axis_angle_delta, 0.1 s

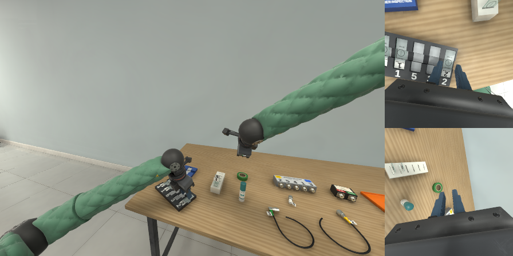R 632 -404 233, 67 -34 -66, 52 -41 74, 18. L 629 -134 49, 16 -28 -95, -87 -49 0, 31. Camera 149 -28 494, 93 -26 -26, -27 -96 0

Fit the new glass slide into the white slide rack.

right position: 0.0 0.0 0.0
left position: 0.1 -0.2 -1.7
